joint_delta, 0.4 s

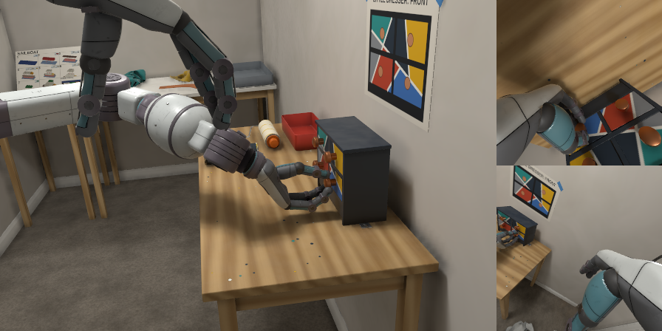R joints 148 57 -72 111 84 -97 52, 686 -249 415, 0 0 -100, 100 0 0, 119, tips 21 -14 152, 30 130 154, 6 130 155. L joints 124 43 -98 94 37 -53 -106, 995 217 89, 100 0 1, -1 2 100, 15, tips 26 -41 153, 34 -77 154, 9 -75 153. Torso joints 275. Base. Camera 749 -716 536, 7 92 -38, 99 -10 -7

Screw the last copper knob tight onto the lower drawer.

R500499500500500500500500t500500500 L530463442492458404441485t494479493i498511496m500508497 B500500500
